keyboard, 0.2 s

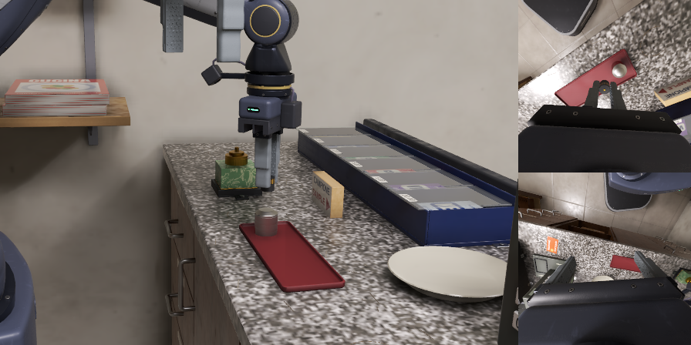R -58 40 658, 0 100 0, -52 0 85, 110. L 18 244 938, 0 100 0, 38 0 92, 19. Camera 348, 1 25 97, 100 -3 0

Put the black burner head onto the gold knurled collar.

L> a9 r4 w47 x19
